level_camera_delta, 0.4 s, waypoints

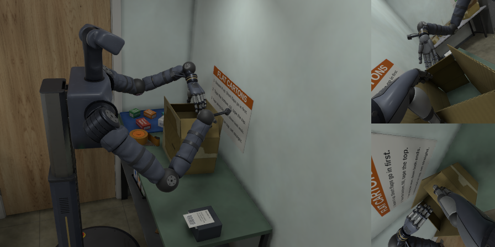R 149 776 1492, -18 -12 98, 27 95 17, 30, tips 55 104 74, 27 144 97, 9 155 100, -18 145 98, -40 123 85. L 109 846 1638, 8 97 -22, -34 23 91, 96, tips 17 22 117, 21 -106 123, 4 -109 123, -12 -105 121, -28 -103 103. Base. Camera 1153, 4 50 87, 100 -8 0

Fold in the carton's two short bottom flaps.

R493526518503499502498t500500500i500500500m491496504r500500500l500500500 L509524479504500501500t498493503i500494497m500496499r500492497l500493496 B500500500
